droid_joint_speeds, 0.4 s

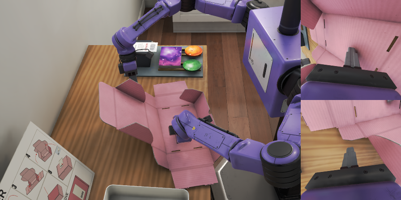R joints 101 32 72 74 -32 -87 60, 581 -112 73, -10 35 -93, 0 94 35, 0. L joints 102 58 62 119 -56 -49 60, 434 100 17, 2 -58 -81, -2 81 -58, 0. Torso joints 655. Base. Camera 555 937 980, -2 -73 -68, -99 9 -7

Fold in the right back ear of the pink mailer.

[0.01, 0.31, -0.07, 0.64, -0.27, 0.27, 0.18, 1.00, 0.00, 0.00, 0.00, 0.00, 0.00, 0.00, 0.00, 1.00, 0.000, 0.000, 0.000, 0.000]
